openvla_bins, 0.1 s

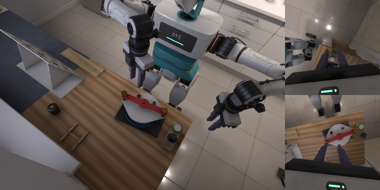R -26 -63 684, -8 53 85, 58 71 -39, 44. L 309 129 721, -8 53 84, -7 84 -54, 34. Base. Camera 1647, 8 -53 -84

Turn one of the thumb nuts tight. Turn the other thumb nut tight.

117 128 132 130 118 113 87 122 125 129 130 116 110 87 128 128 128
